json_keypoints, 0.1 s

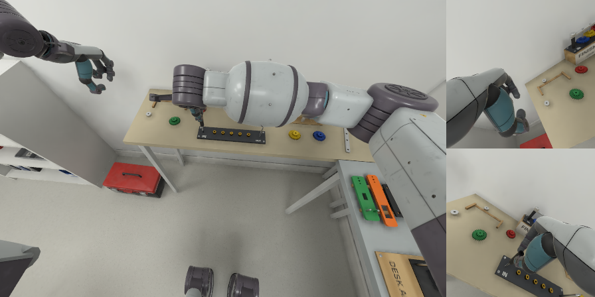R 636 162 115, 5 1 -100, 100 6 5, 2, tips 23 42 152, 24 73 155, 9 56 78. L 639 490 206, 1 1 -100, -100 -5 -1, 18, tips 24 -31 133, 26 -85 136, 9 -54 93. Base. Camera 205 10 577, 53 8 -84, 15 -99 0
{"right": {"points": [629.9, 161.4, 235.1, 625.0, 161.8, 114.7, 646.6, 163.1, 115.8], "thumb": [22.7, 42.5, 152.5], "index": [24.0, 73.3, 154.6], "middle": [8.9, 55.9, 78.1]}, "left": {"points": [638.4, 488.8, 325.9, 620.5, 488.8, 205.8, 658.1, 490.8, 206.1], "thumb": [24.3, -31.4, 133.0], "index": [25.7, -84.7, 135.6], "middle": [8.7, -54.2, 92.7]}, "base": [0.0, 0.0, 0.000]}

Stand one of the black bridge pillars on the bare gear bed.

{"right": {"points": [628.7, 161.0, 206.8, 624.6, 161.6, 86.4, 644.9, 162.8, 87.5], "thumb": [23.4, 48.5, 150.8], "index": [25.0, 67.5, 153.0], "middle": [8.9, 56.0, 78.0]}, "left": {"points": [638.4, 488.9, 325.6, 620.4, 488.9, 205.5, 658.1, 490.9, 205.7], "thumb": [24.1, -32.0, 132.2], "index": [25.7, -84.8, 135.6], "middle": [8.1, -54.1, 92.6]}, "base": [0.1, -0.1, 0.000]}
